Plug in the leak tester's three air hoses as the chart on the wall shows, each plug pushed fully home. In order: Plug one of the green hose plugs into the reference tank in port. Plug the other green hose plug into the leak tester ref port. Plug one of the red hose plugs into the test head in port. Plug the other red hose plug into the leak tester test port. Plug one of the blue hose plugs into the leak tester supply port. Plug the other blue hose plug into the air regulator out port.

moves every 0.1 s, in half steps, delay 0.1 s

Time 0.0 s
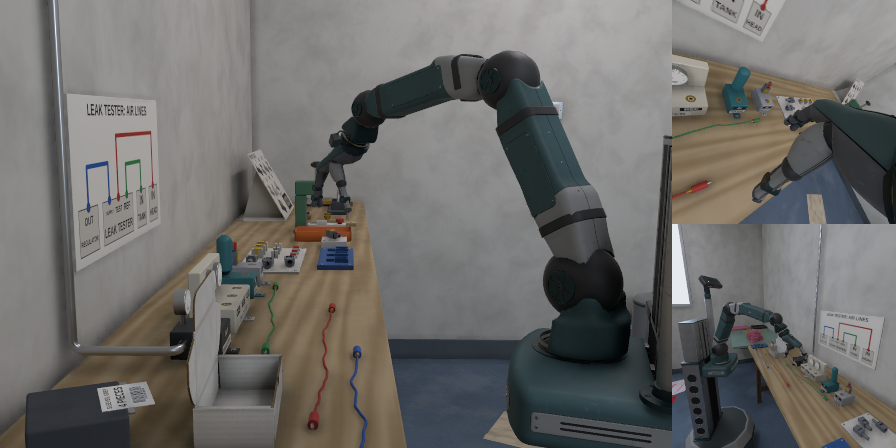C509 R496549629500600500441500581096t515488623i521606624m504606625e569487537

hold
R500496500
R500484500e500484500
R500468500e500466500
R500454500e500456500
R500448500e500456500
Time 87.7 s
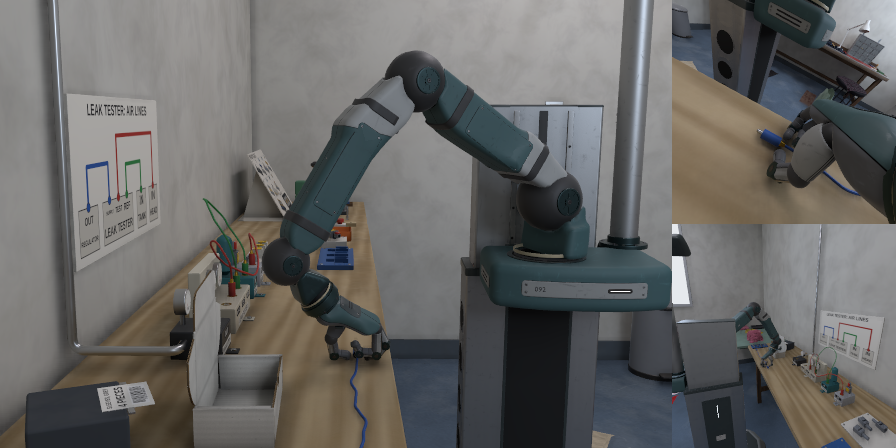C509 R508606535501595531600500498009t518529606i518564608m506544575e531488536

Rt500502500i500495500
Rt500502500i500495500
Rt500498500i500495500
Rt500496500i501495500
Ri501495500
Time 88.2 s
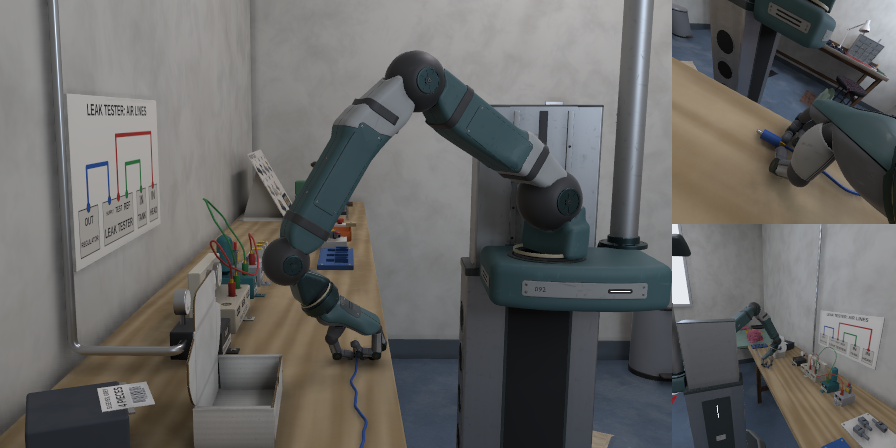C509 R508606535501595531600500498002t518533606i518557608m506544574e531488536

Rt499500500i500499500
Rt500504499i500499498m500500499
Rt500504500i500498500m501500500
Rt500505500i500497500
Rt500501500i500501500
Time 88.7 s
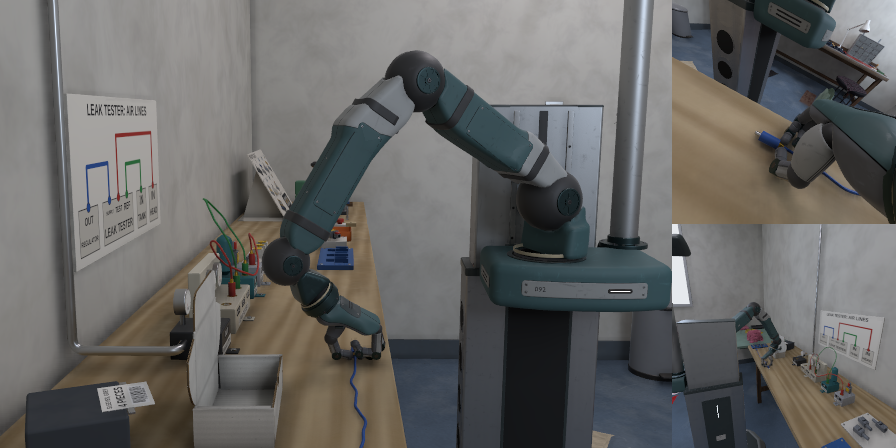C509 R508606535501595531600500498000t517533606i519553607m506544574e531488536

Rt500503499i500498499m500500499
Rt501505498i501495498m500500497
Rt501506497i501494497
Rt501506497i501494497m500500497
Rm500500497
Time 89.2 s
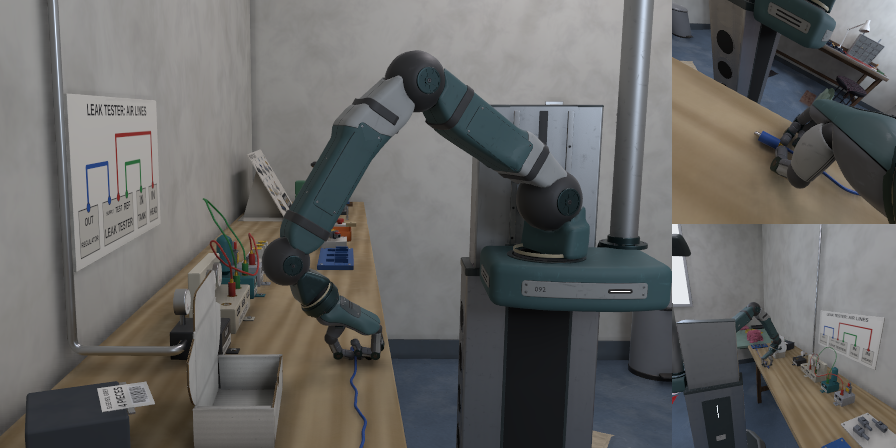C509 R508606535501595531600500498000t518535606i519552608m507544572e531488536

Rt501506497m500500497
Rm500500497
Rm500500497
R498486503500502500500t501509496i502493496m500500497
R494460510500504500500i502492496m500500497
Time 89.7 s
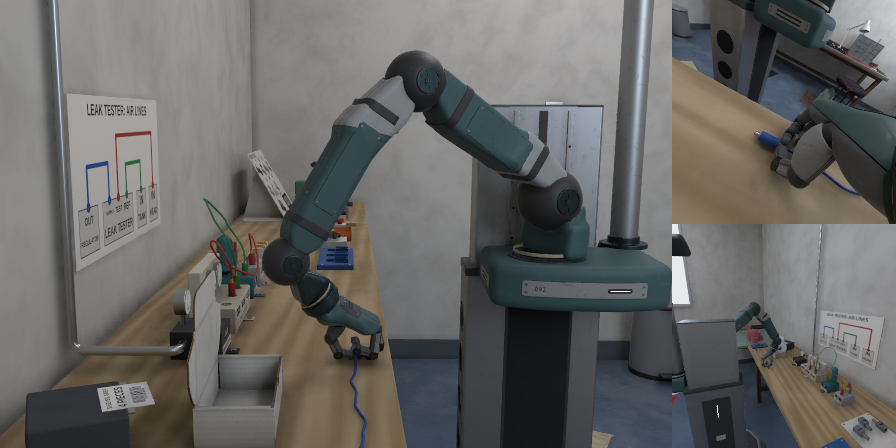C509 R508606535501595531600500498000t518535606i519552608m507544567e531488536

R480444534501512503500i501492495m500500497
R459444566500526507500
R449456593500534512500t502509496m500501498
R455470608501540517500
R469480614503542523500
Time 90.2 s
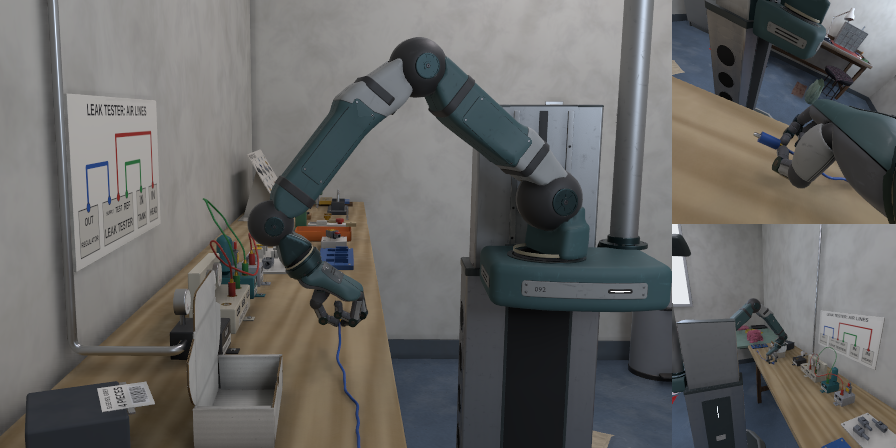C509 R500593549501595531598505480000t516536606i519552608m507544563e533481548

R483486615505544531500
R487486608508546537500
R485482596512548542500
R477476575516550547500
R464470549517548550500
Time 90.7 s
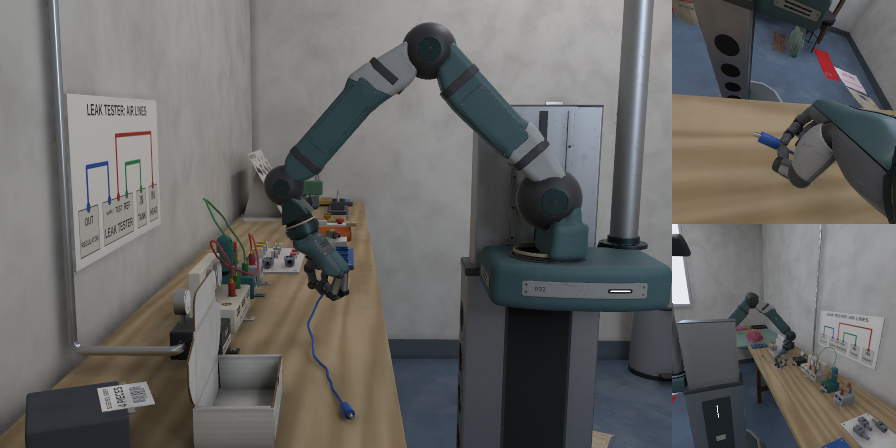C509 R492588583485590540570538440000t516537606i519552608m507545563e544470568

R453464524514546550500
R446458505512546551500
R446458496507544555500
R450460491501542557500
R453462489498538559500
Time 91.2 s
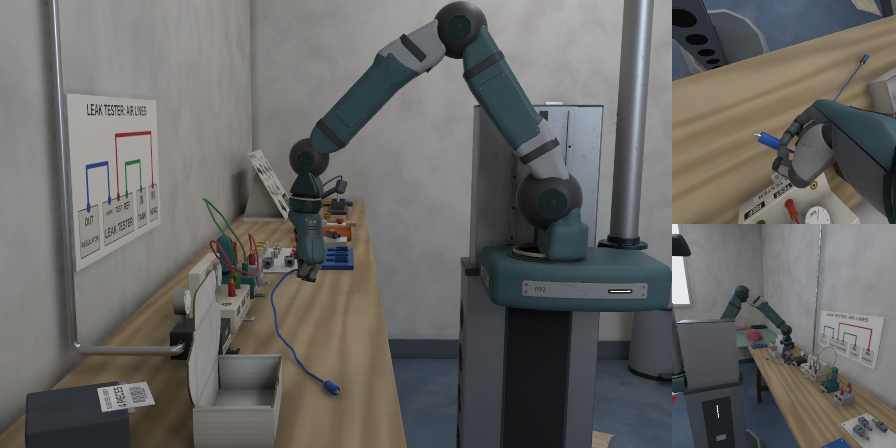C509 R480578588468575558519565426000t516537606i519552608m507545563e555463567

R455466485494532561500
R462468482490528564500
R466470480489524566500
R467476478486518566500
R462482478484516567500
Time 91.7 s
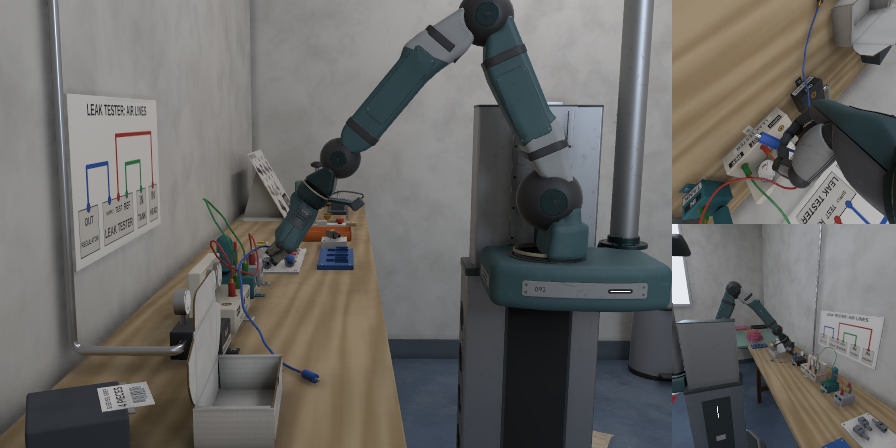C509 R467568585450555566459552425000t516537606i519552608m507545563e564458564

R452492479482512566500
R437504477483508564500
R433516479485502554500
R439526482490500536500
R458524489495498520500
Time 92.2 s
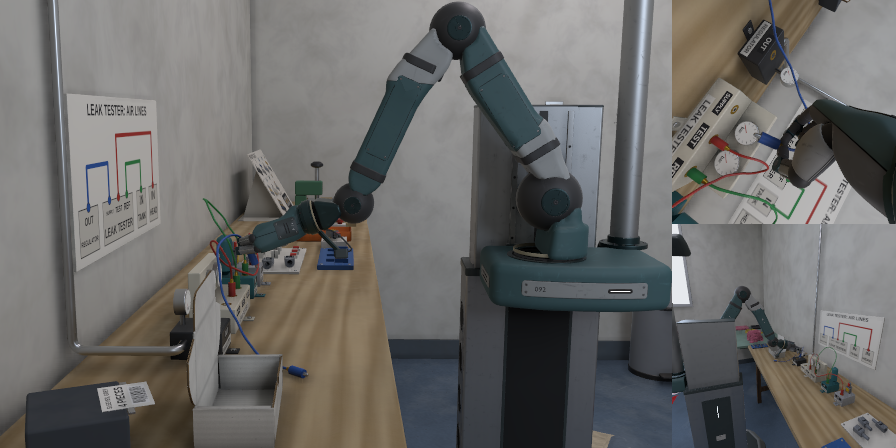C509 R452565580431531565433506426000t516536606i519552608m507545563e549466564

R481514493
hold
hold
hold
R500500500
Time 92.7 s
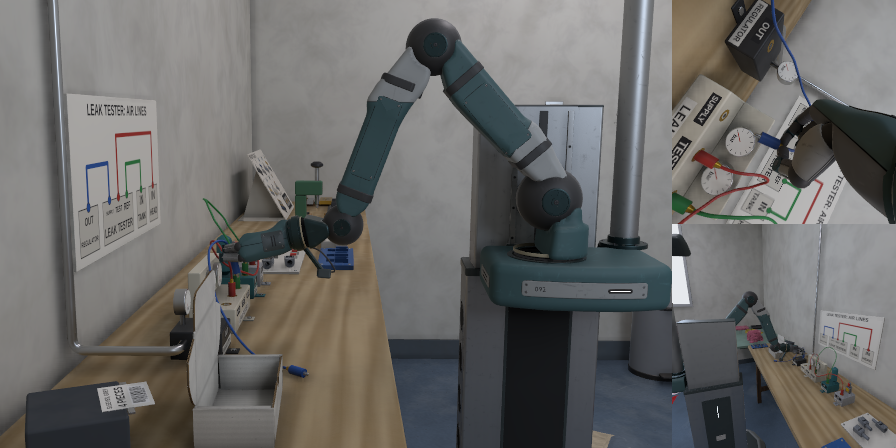C509 R447568579428527564433498426000t516536606i519552608m507545563e542471564

R494516503498502508500
R482546508489504522500
R479562508487504525500
R486554504493502517500
R497532501496500507500
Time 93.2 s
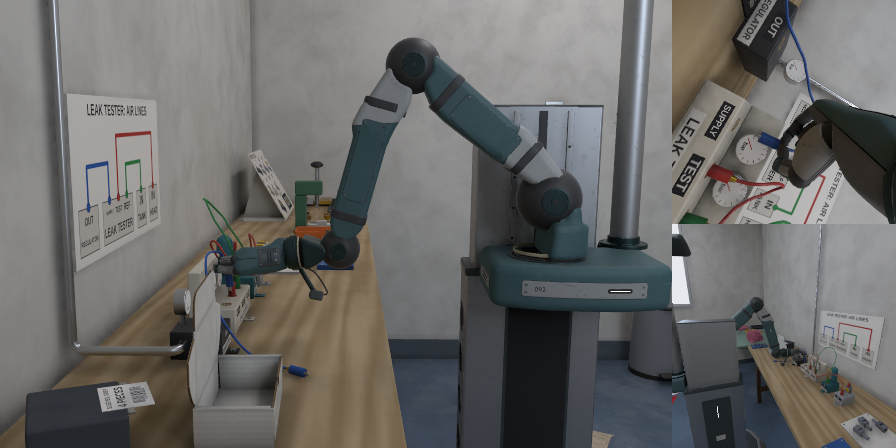C509 R443576580427522564432486428000t516536606i519552608m507545563e531481566

R500514500
R500504500
hold
hold
hold
R500504500
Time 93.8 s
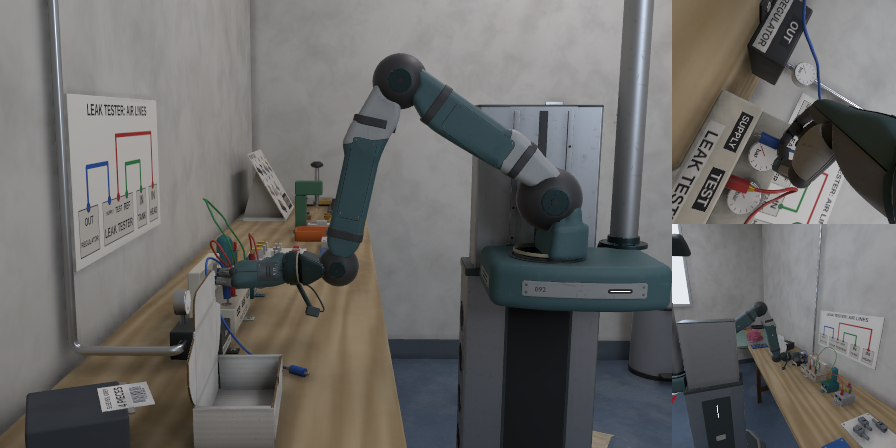C509 R443580580426521564433483428000t516536606i519552608m507545563e527486566

R502508501
R502508501
R500506500498500499500
R499506502487502490500
R498504503477504480500
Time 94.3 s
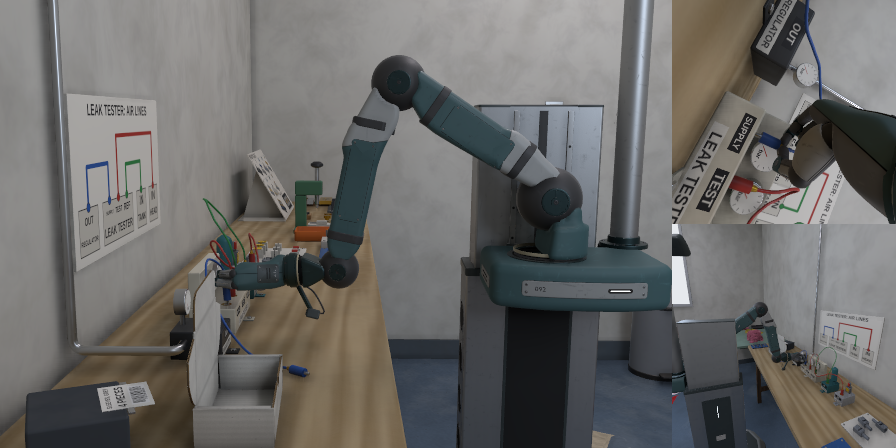C509 R443581580426521564433482428000t516537606i519552608m507545563e527487566

R500504504471506474500
R499504502468508472500
R497504501466510471500
R499504502466512471500
R502508501479508481500
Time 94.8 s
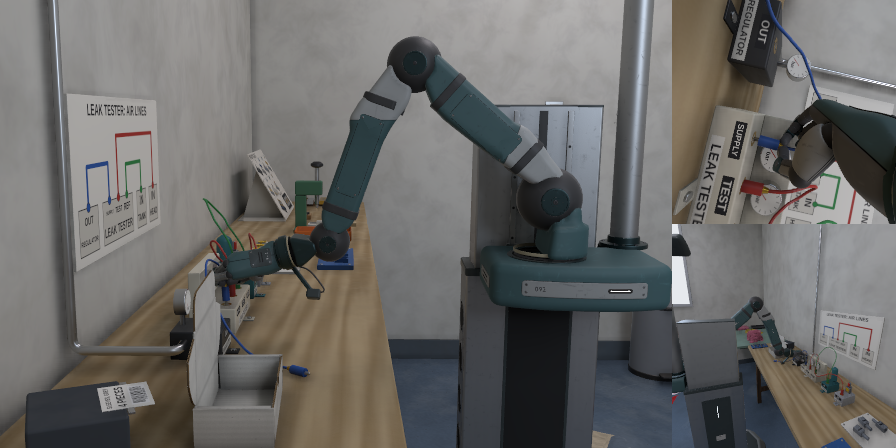C509 R442583581440556557423481439000t515536607i519552608m507545563e536477567

R501510498
R501512498498500496500
hold
hold
hold
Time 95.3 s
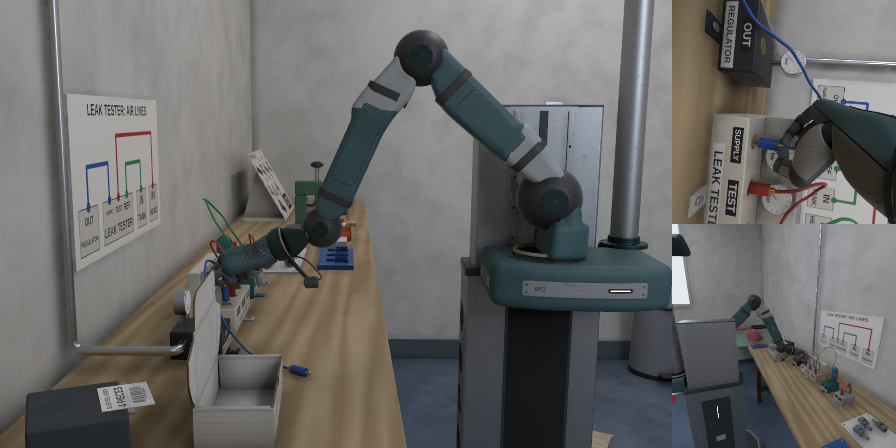C509 R442583581445563555420481442000t515536607i519552607m507545563e536476567

hold
hold
hold
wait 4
R506514497
R509520496t504513493i502488493
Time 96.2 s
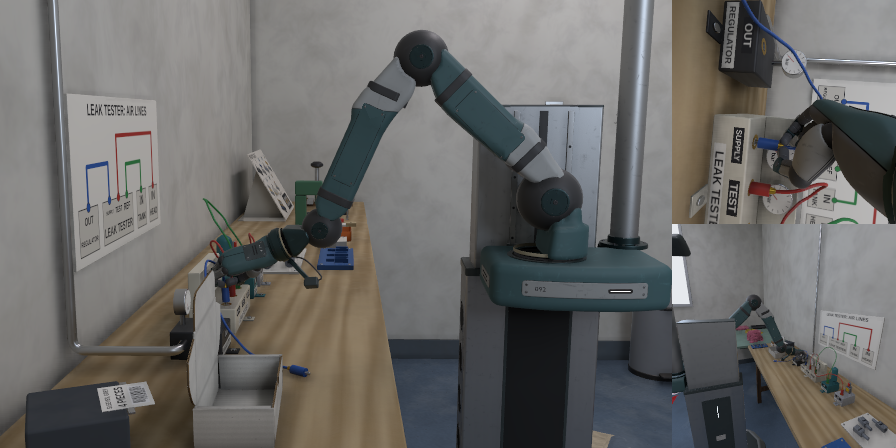C509 R442584581445563555421481442000t515536607i519552607m507545563e536476567

R509528496
R508536498
R506538501t504513492i502487492
R506536501
hold
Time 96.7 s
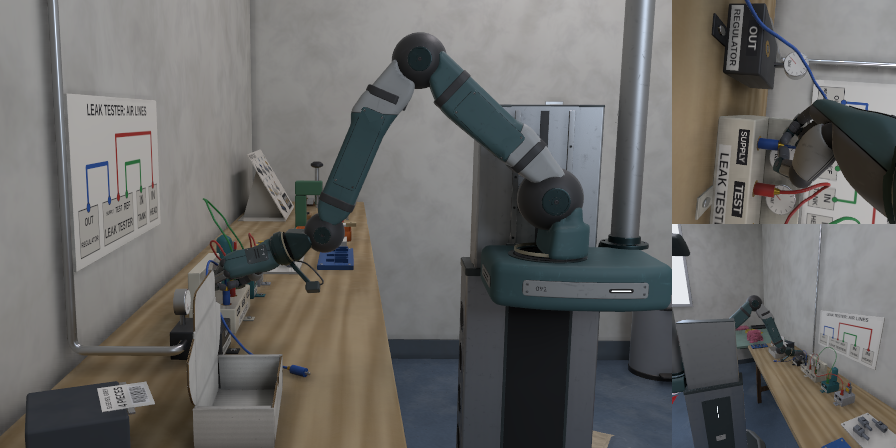C509 R443585580444562555421480442000t515537606i520553607m507545563e535477567

R505534499
R505522499
R504512498
R504504498
R504498498
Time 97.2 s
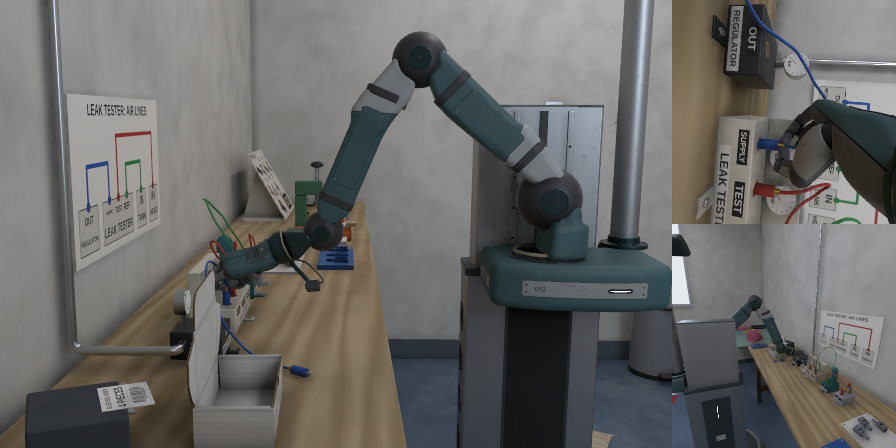C509 R443585580445564555421481442000t515537606i519552607m507545563e536477566

R503498499
R503498499
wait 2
Rt504512493i502490493m500500501
Rt503504496i500499497m499499505
Rt503496499i499509500m499499509
Rt503492501i498513500m500499506
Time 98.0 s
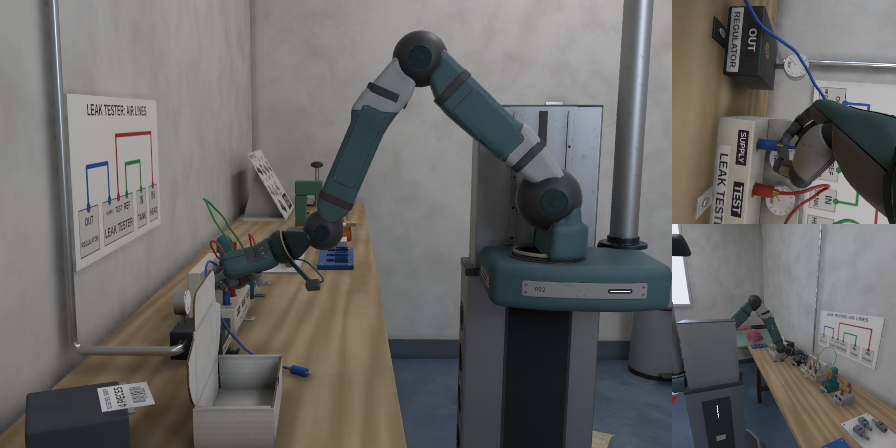C509 R443585580445563555421482442000t515536606i519552607m507544564e536476566

Rt502492502i498513501m500500504
Rt501495501i499507501m500500503
Rt500499499i500502500m500500506
Ri500499500
R504498493500498500500m500501504
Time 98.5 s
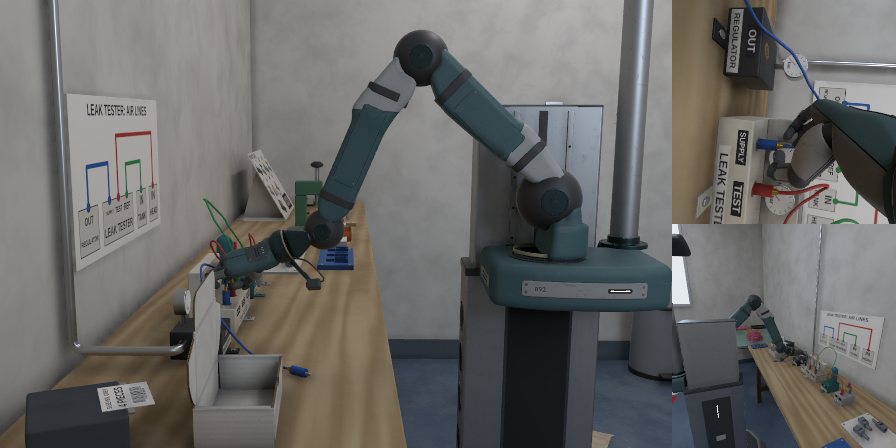C509 R443584580445563555421482442011t518528607i517566608m506543573e536476566

R515492483500496500500
R531480472500494500500m500501500
R548466461500492500500m500500498
R565452457500492500500
R578442458500492500500
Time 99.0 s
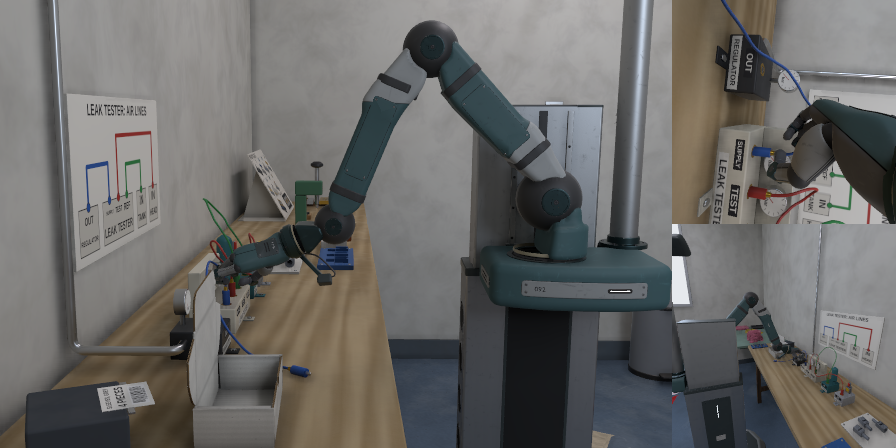C509 R450580574443563553423482439010t518529606i518565608m506544576e542471564

R564452470500494500500
R531476486
hold
hold
hold
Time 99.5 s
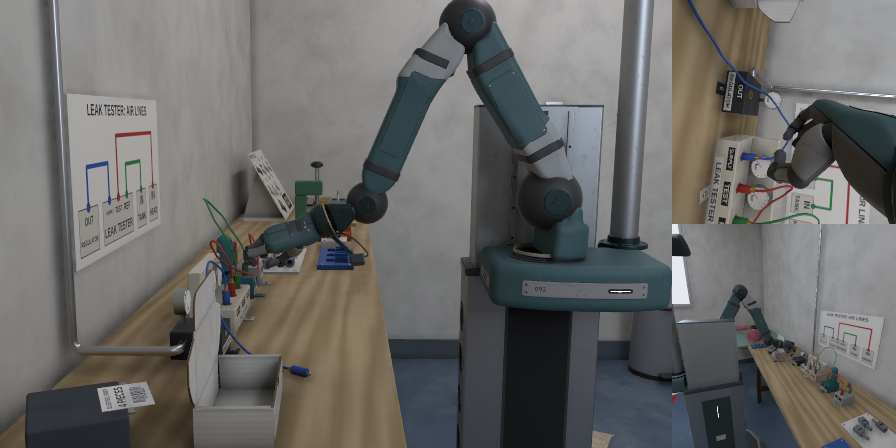C509 R462571567441563550426482436010t518529606i518565607m506544575e556462561

B498500500
B491500500
B482500500
B473500500
B464500500
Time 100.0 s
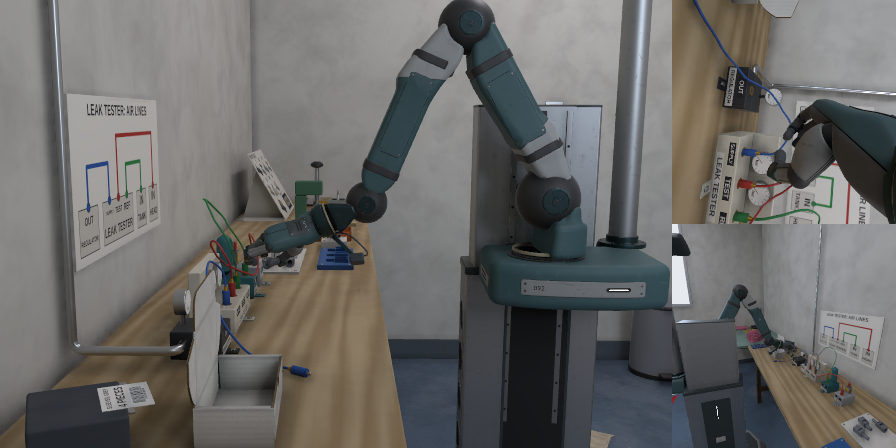C509 R462571571441563550426482436010t518529606i518565607m506544575e556462565

B456500500
B449500500
B443500500
B438500500
B435500500
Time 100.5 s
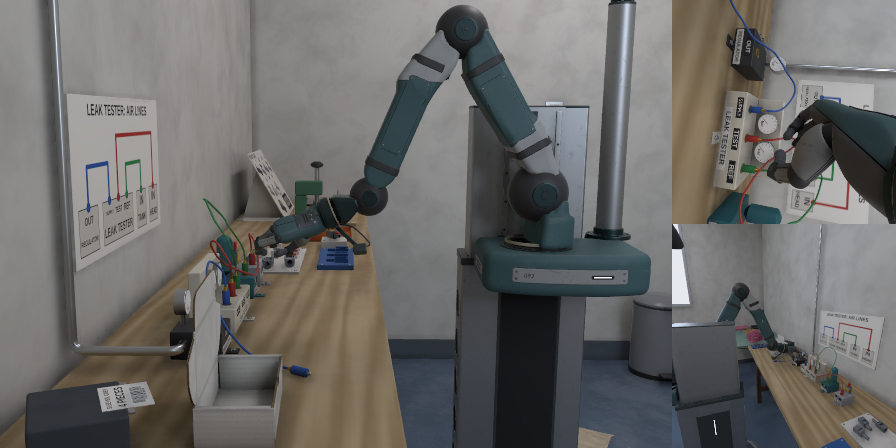C509 R465571596441563550426482436010t518529606i518565607m506544575e558462590

B433500500
B432500500
B432500500
B433500500
B436500500
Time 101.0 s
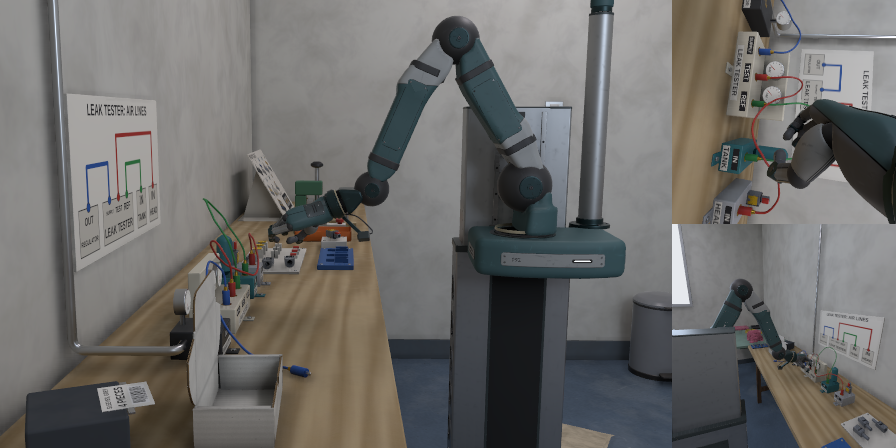C509 R468571633441563550426482436010t518529606i518565607m506544575e561462627

B441500500
B447500500
B453500500
B460500500
B468500500
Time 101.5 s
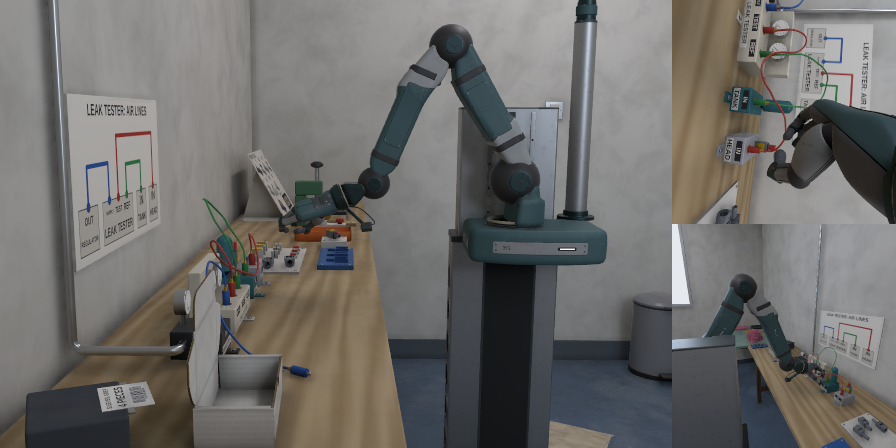C509 R471571664441563550426482436010t518529606i518565607m506544575e564462658

B478500500
B487500500
hold
hold
hold
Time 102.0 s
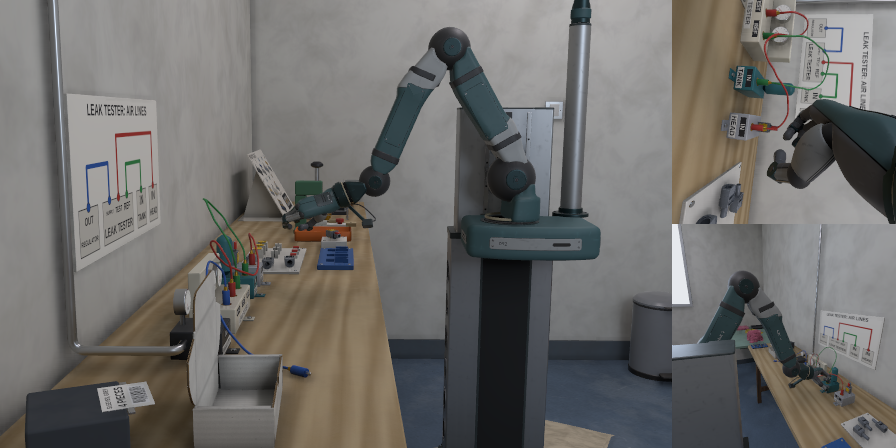C509 R472571675441563550426482436010t518529606i518565607m506544575e565462669

hold
hold
hold
R505506452493492496500
R509514403487486490500
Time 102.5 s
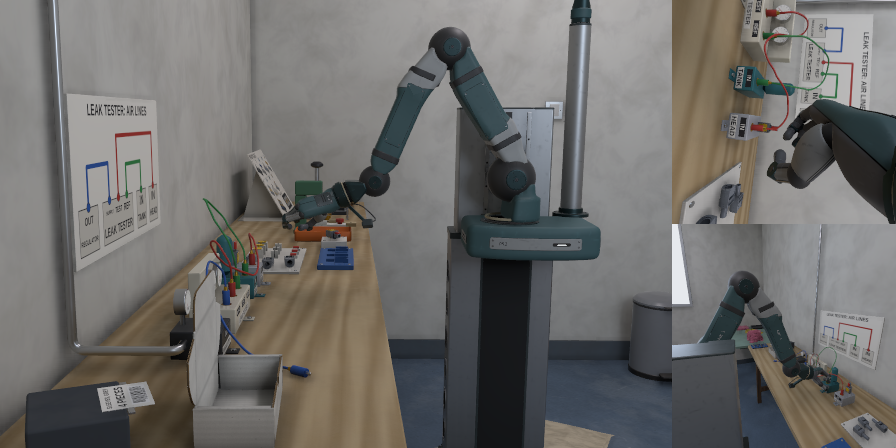C509 R472571675441563550426482436010t518529606i518565607m506544575e565462669

R510516381485482486500
R511514376485482486500
R509512371483482485500
R509512368483484485500
R507510367484484484500
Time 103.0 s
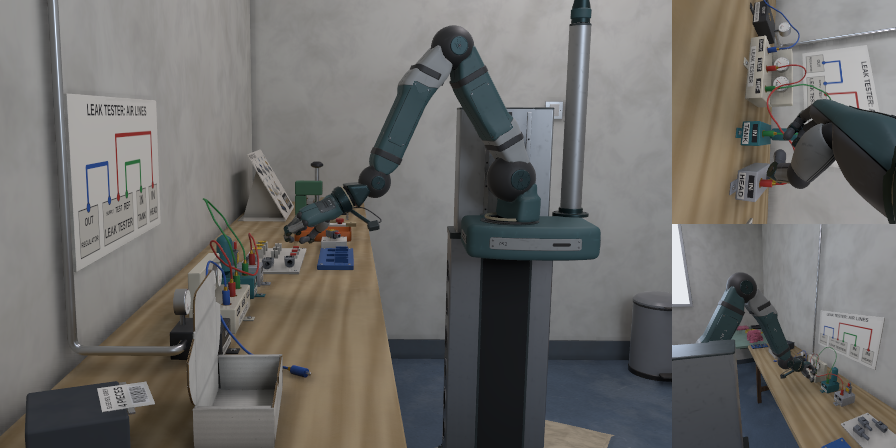C509 R474575645443575532434481428010t518529606i518565607m506544575e566462660

R507508367485486482500
R506506369485488482500
R505504366487488483500
R505504366487490483500
R505502366488492481500
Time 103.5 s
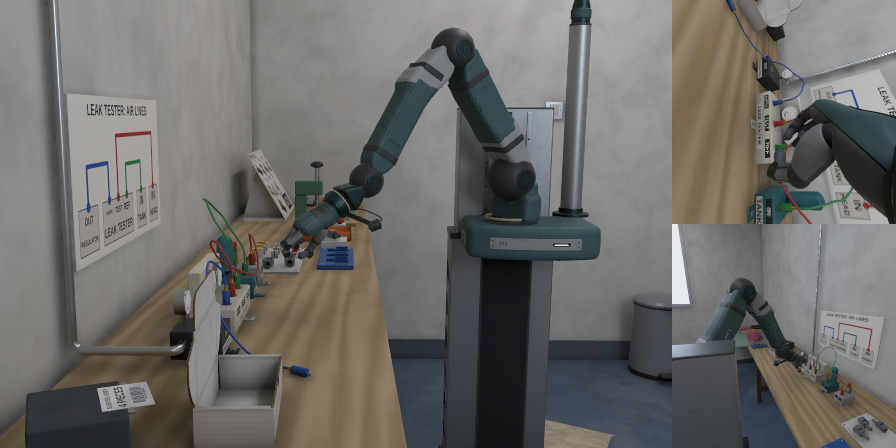C509 R476578606454588514440481422010t518529606i518565607m506544575e563466647

R505502366491492481500
R503500365491494481500
R502500367491496481500
R502502367491498481500
R502504367491500481500
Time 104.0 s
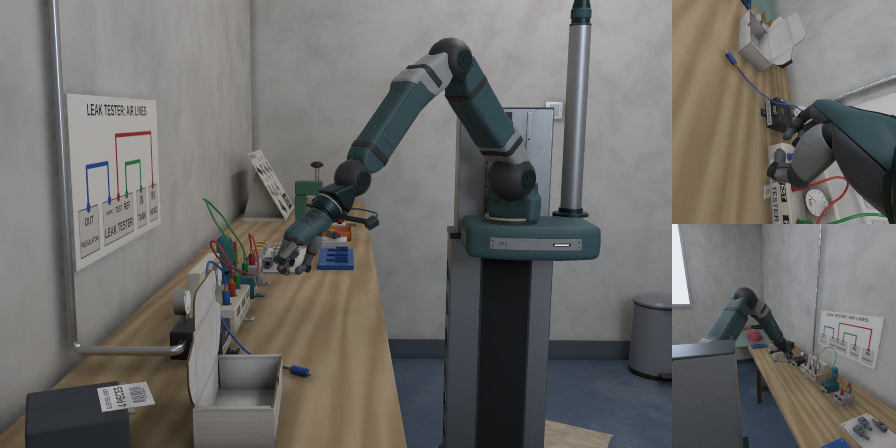C509 R477578571471596505441486420010t518529606i518565607m506544575e559475633

R501508368492502482500
R502512371493502480500
R502518371495504481500
R503530374495506481500
R502542383497506482500
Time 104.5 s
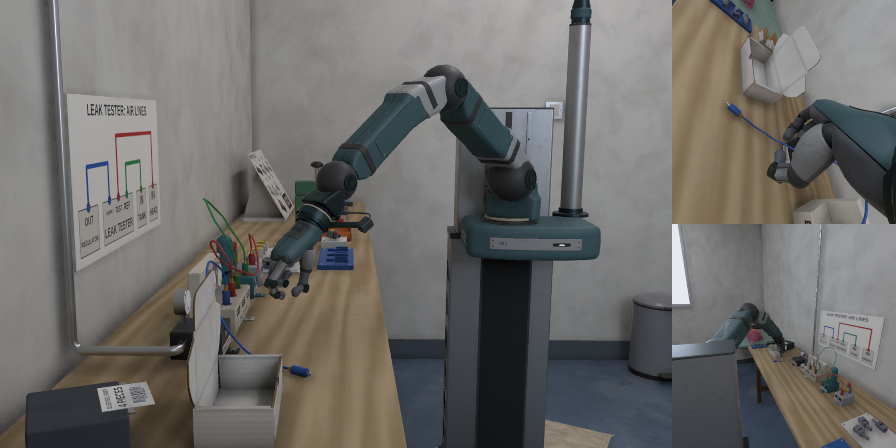C509 R477581539488599501438493422010t518529606i518565607m506544575e554489619

R502552415498506485500
R501556447497506489500
R501536475
R501514491
hold
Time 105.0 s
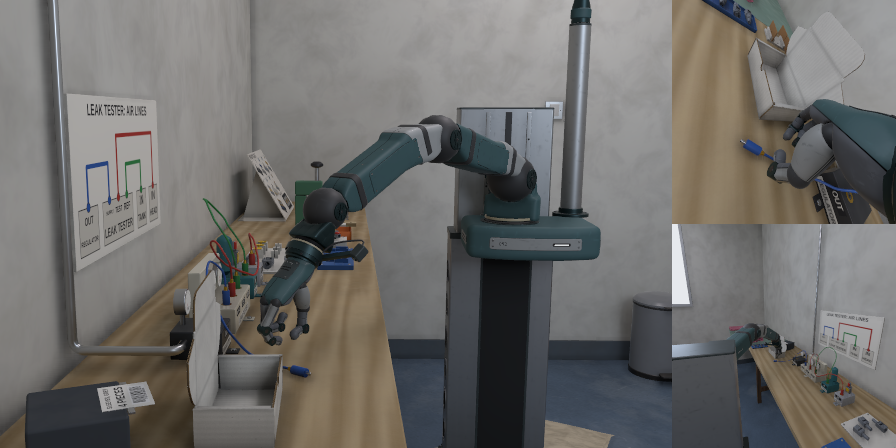C509 R478593519501600500433500426010t518529606i518565607m506544575e550514607

hold
R504524500
R506546501
R504548500
R502538501
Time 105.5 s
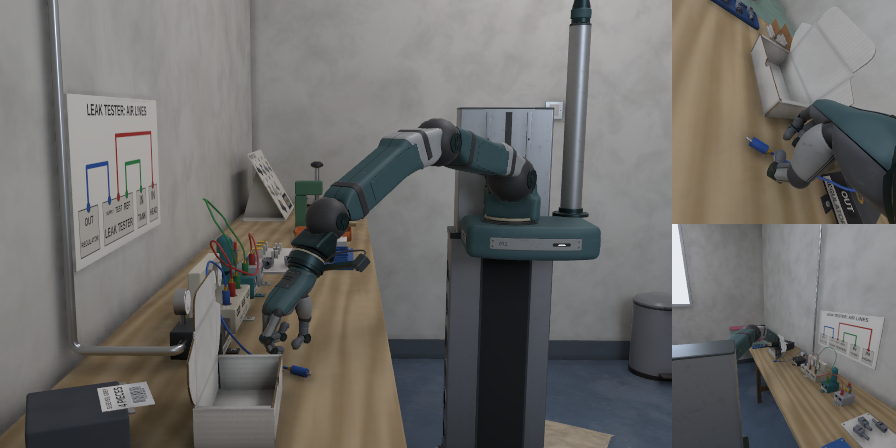C509 R479598520500600499433500425010t518529606i518565607m506544575e550515606

R502528501
R500522500
R500512500
R500504500
hold
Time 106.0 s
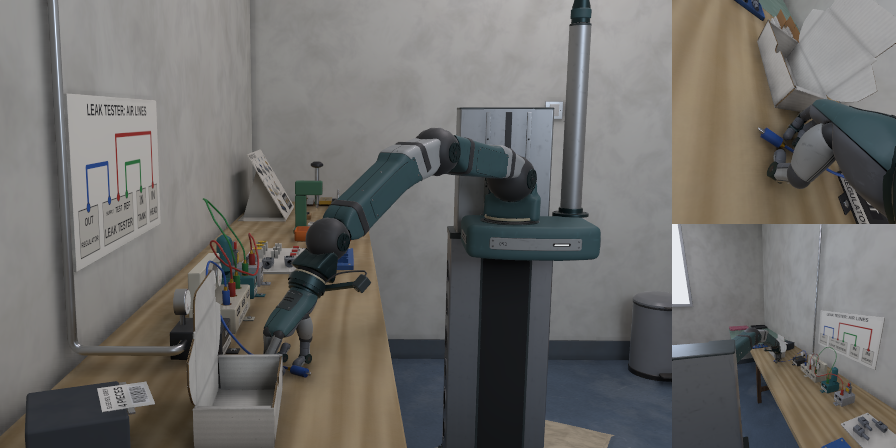C509 R479606520500600499433500425010t518529606i518565607m506544575e549519606

hold
Rt500505500i500495500
hold
Ri501495500
Ri501495500
Rt500501500i501495500
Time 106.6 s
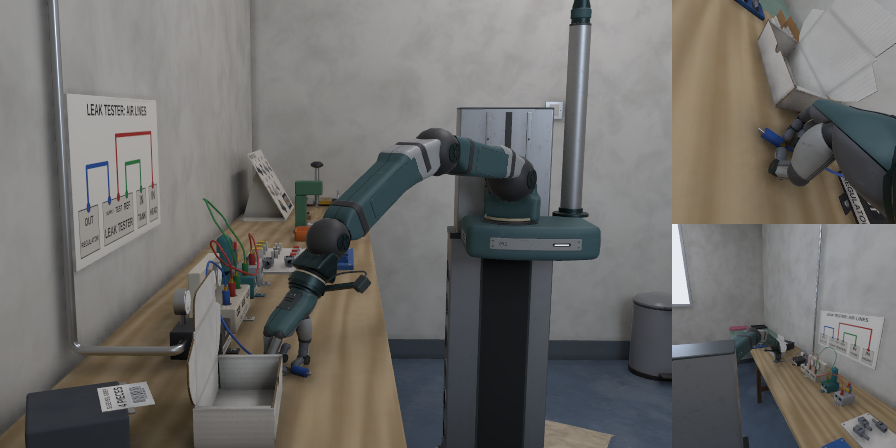C509 R479606520500600499433500425004t518533606i518560608m506544575e549520605

Rt500502500i500495500
Rt500503500i500495500
Rt500503500i500495500
Rt500499500i500499500
Rt500502499i500497498m500500499
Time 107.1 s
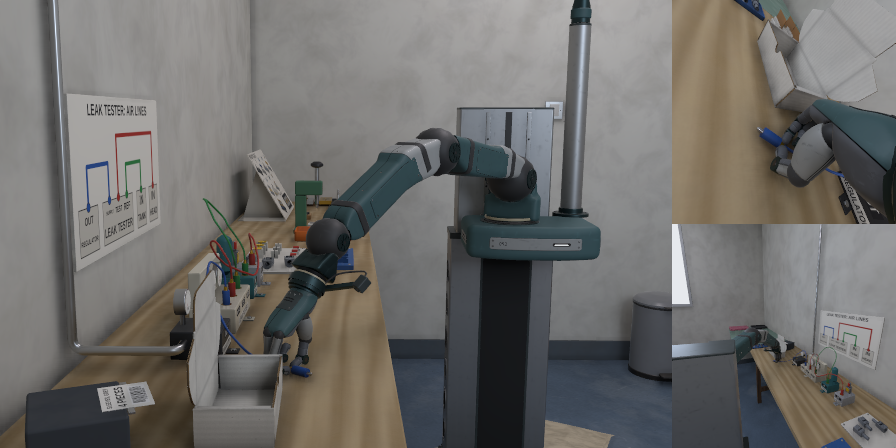C509 R479606520500600499433500425000t517536606i519554608m506544574e549520605

Rt501505498i501495497m500500497
Rt501506497i501494497
Rt501506497m500500497
Ri501494497m500500497
Rm500500497
